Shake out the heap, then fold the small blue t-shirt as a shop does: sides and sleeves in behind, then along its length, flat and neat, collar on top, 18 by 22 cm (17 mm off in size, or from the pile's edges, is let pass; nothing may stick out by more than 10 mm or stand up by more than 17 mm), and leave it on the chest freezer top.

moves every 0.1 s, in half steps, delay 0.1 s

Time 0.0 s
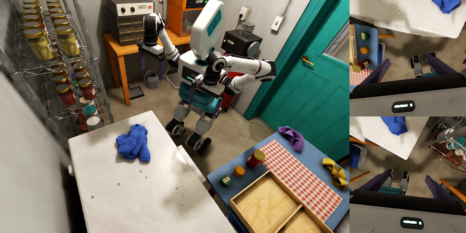C547 R478634452500600500421500562128e479588524 L547644395500600500421500562128e616595418

hold
R500496500 L500496500
R500484500e500484500 L500484500e500484500
R500470500e500466500 L500470500e500468500
R500456500e500458500 L500456500e500458500
R500448500e501458497 L500448500e498456501
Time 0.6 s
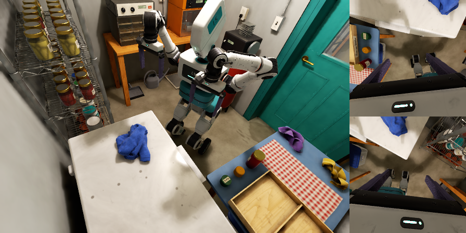C547 R478629452500600500421500562128e479585524 L547639395500600500421500562128e616592419

R500450500e501458497 L500450500e498456501
R500458500e500458500 L500458500e500458500
R500460500e500458500 L500460500e500458500
R500458500e500458500 L500458500e500458500
R500458500e500458500 L500456500e500458500
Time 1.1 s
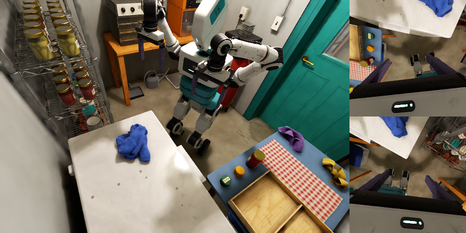C547 R478616452500600500421500562128e480573524 L547626395500600500421500562128e616580419

R500460500e500458500 L500460500e500458500
R500464500e498460501 L500464500e502460499
R500472500e497460503 L500472500e503462497
R500484500e497474503 L500484500e503476497
hold
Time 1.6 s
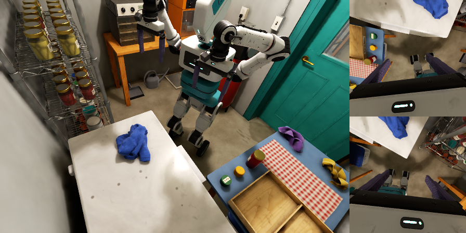C547 R478607452500600500421500562128e479562524 L547616395500600500421500562128e616569419

hold
hold
hold
R500500500 B500500501
L500500500 B500500506
B501500514
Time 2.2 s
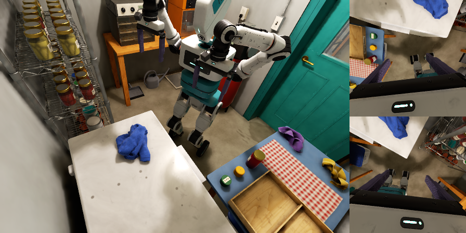C547 R478607452500600500421500562128e479561524 L548616395500600500421500562128e616568418

B501500524
B502500533
L502500499 B502500541
R501500497 B502500549
L502500499 B503500556
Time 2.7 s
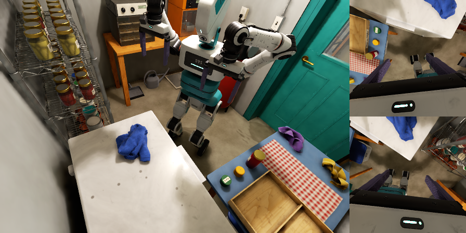C547 R484607443500600500416500554128e478561514 L559617393500600500416500554128e625568423

R502498499 B503500562
B503500568
B503501573
L503498501 B504501576
R502500499 B504500579
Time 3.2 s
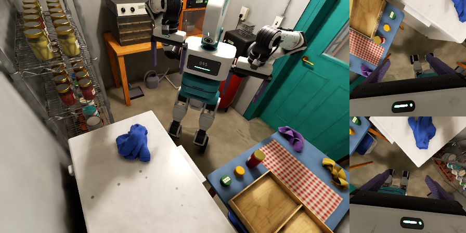C547 R503606423500600500405500531128e480561491 L588617393500600500405500532128e645568438

L500500500 B504500580
B504500581
B504500580
B504500579
B504501577
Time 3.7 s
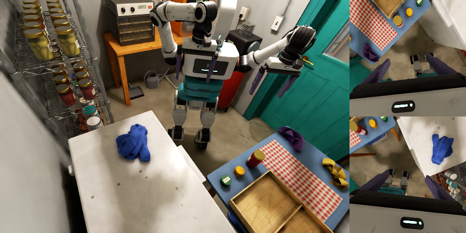C547 R533606405500600500400500501128e490561463 L623617402500600500400500501128e664568463

B503501573
B503500568
B503500562
B503500556
B502500549
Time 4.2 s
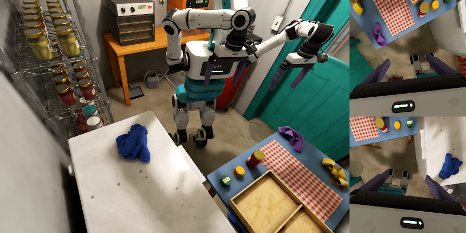C547 R563606398500600500403500474128e506561442 L650616419500600500403500475128e673568488

B502500542
R498500501 B502500534
R497500499 L497500499 B501500525
B500500515
L497500499 B501500506
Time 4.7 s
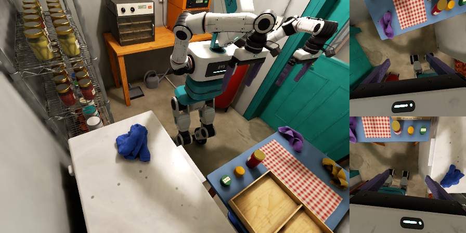C547 R579607397500600500408500460128e517561433 L663617431500600500408500460128e675568503

R498500501 B507500501
B519500500
R501502496 B533500500
B545500500
L503502495 B554500500
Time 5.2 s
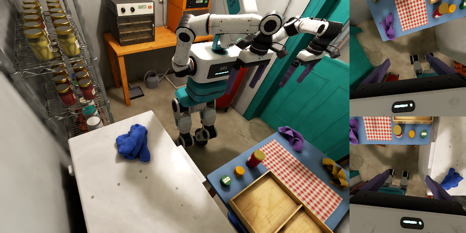C547 R583606391500600500409500459128e520561425 L666616426500600500409500459128e678568497

B559500500
B560500500
B558500500
B553500500
B544500500
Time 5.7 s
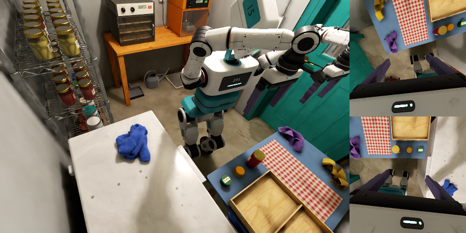C547 R596607362500600500409500459128e533561396 L679617396500600500409500459128e691568468

B532500500
B518500500
B506500499
B500500495
B499500487
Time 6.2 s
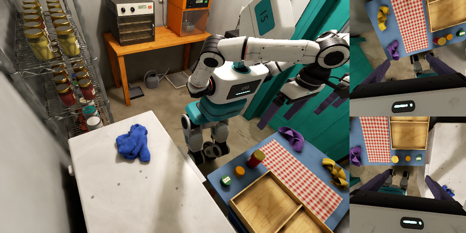C547 R602607347500600500409500460128e539561382 L685617382500600500409500460128e697568454

B501500479
B503500472
L499500498 B503500465
R498500501 B503500458
B504500452
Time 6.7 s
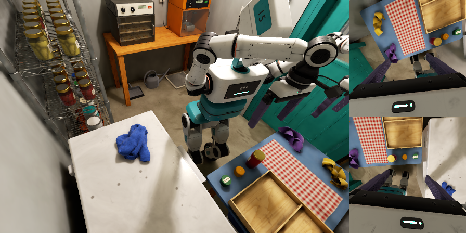C547 R593607347500600500405500468128e533561387 L678617374500600500405500468128e696568445

L497500499 B505500446
R499500498 B505500440
B505500435
B505499431
B505499427
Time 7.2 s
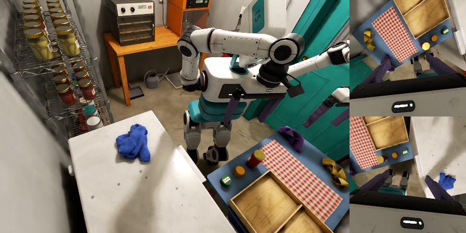C547 R570606347500600500401500488128e520561398 L659617355500600500401500488128e692568420

B506500424
B506500421
R500500500 L500500500 B506499419
B506499418
B506500417
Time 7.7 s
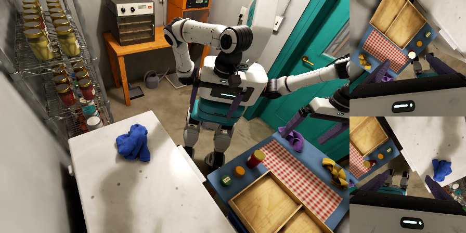C547 R539606354500600500402500518128e506561418 L627617336500600500402500518128e677568389

L500500500 B506500417
B506500418
B506499420
B506499422
B506500424
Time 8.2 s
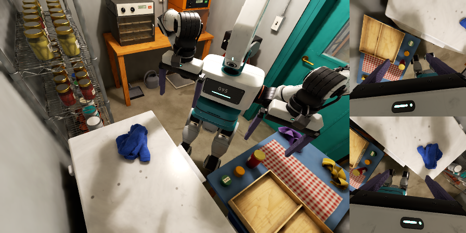C547 R510606372500600500412500547128e499561443 L588617327500600500412500547128e652568362

B505500428
B505500432
B505500437
B505500442
L502500499 B504499448
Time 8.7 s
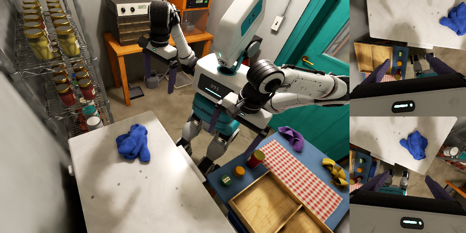C547 R491606394500600500428500569128e499561465 L554616330500600500428500569128e625568346

R502500499 B503499454
B503500461
B502500467
L501500497 B502500474
B501500482
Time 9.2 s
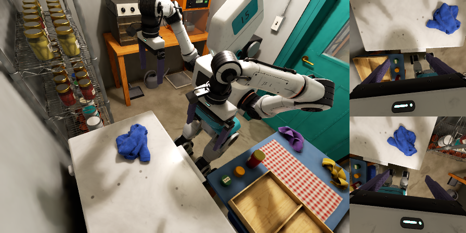C547 R482606409500600500440500580128e502561479 L534616336500600500440500580128e607568340

R499500498 L502500499 B501500490
B502500496
B510500500
B520500501
B522500500
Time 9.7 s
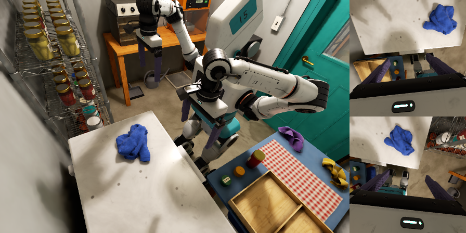C547 R480606412500600500443500582128e502561480 L529616337500600500443500582128e602568338

B514500500
hold
hold
hold
hold
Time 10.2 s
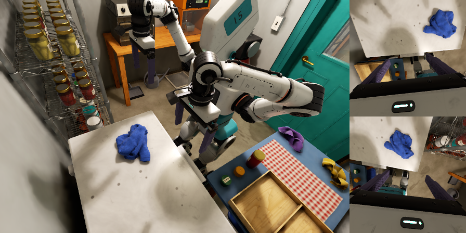C547 R475606408500600500443500582128e497561476 L524616333500600500443500582128e597568335

hold
hold
R498514501500502500497e485508507 L494512506501506502497e494510489
R493530498497502499500e471516513 L483526512501516502491e488522476
R491546497497504497500e458526520 L470540518501524504500e481532466
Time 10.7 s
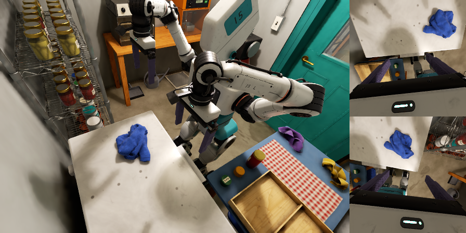C547 R475608408500600500444500583128e496561477 L524617334500600500445500583128e596569334

R489556499496506495485e459528522 L466548524502530506494e478532469
R489560497494506495500 L464552526502532506500
R489560497495504497494 L464550526504532505494
R489560497495504497500 L464550526504532505500
R489560497495506497495 L464550526502532508495
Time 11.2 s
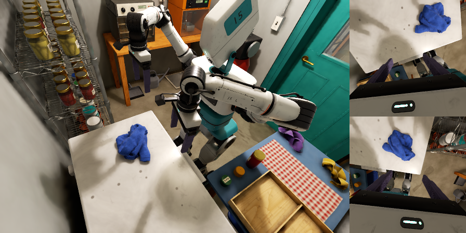C547 R472622408503600496448505585107e486568482 L515630340496600502469496595107e590576327

R489560499496506495500 L464550526502532508500
R489558499496506495494e469530514 L466550525502534506494e475518493
R489558497495504497500 L466550524502534506500e473516496
R487558498495504497495 L466550524502532506495
R489558499497506497500 L466548524504532505500
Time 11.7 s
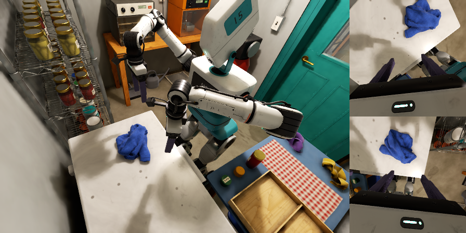C547 R468639407506599492452510587096e479575486 L505644347492599506501494600096e583581325

R489558497497506497494 L464548524504532505494
R487558498495506497500 L464550524502532508500
R489558499495506497494 L466550525502532508494
R489558499495504497500 L466550525502532506500e467524502
R489560497494504495494e473538508 L464552526502532506494e464524505
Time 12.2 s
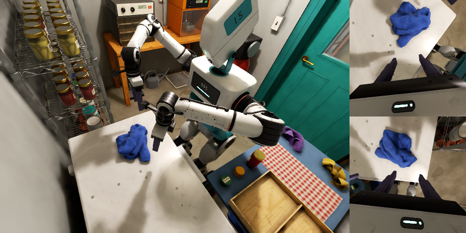C547 R465655406508599488457515589079e474581488 L495658353490599512532492595079e574589323

R487560498495506497500 L462552527502532506500e463530503
R489560497495506497497 L464550524502532508497e463532503
R491548499497504497500 L473542519502526506500
R494534500497504499500 L480530515501518504500
R496518499 L488516508
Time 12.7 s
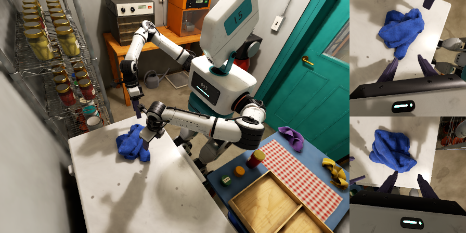C547 R462671406511598483462520590070e468590490 L486671360489598517558493581070e564597324

L496504501501502502500
R500500500
hold
L500498500500500500497
L497498503498506501500
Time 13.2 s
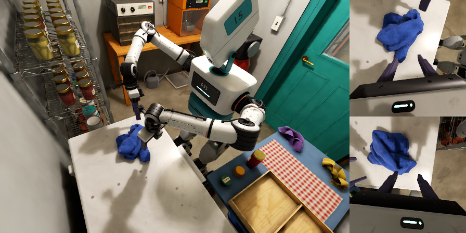C547 R462673406511598482463520591070e468591490 L485673361489598517561493579070e563598325

L495500506499514503500
L493502511497524503500
L492504513495530504493
L490506516495532504500
L490508514495532504496
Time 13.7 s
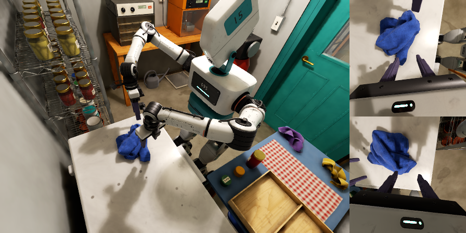C547 R462673406511598482463520591070e468591490 L483673363489598517574496568060e560600326

L490512514495532504500e485504511
L490516516495532506496e485504511
L488520516495532506500
L487528519495532504500
L485540519497524503500
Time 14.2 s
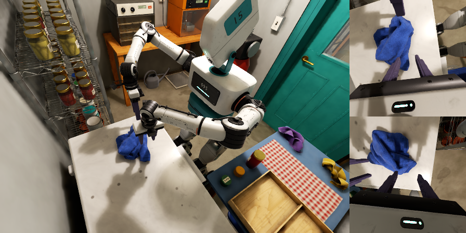C547 R462673406511598482463520591070e468591490 L480677367490598515591502542052e556602328

L486552521497516503500
L488560516499508503500
L493562513501504502497e482524508
L496552508500500500497e489518506
L497536505500500500497
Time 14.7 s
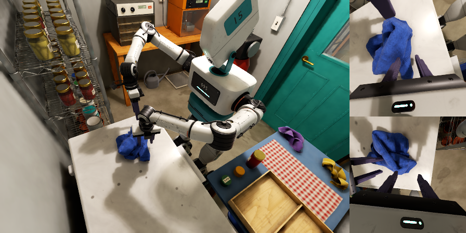C547 R462673406511598482463520591070e468591490 L477691372491598515596505528052e550609331

L498520501
L500508500
hold
hold
hold
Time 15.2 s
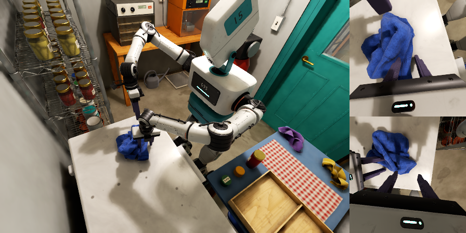C547 R462673406511598482463520591070e468591490 L476696373490598515596505528049e549612331

L502502499500500500491
hold
hold
hold
hold
hold
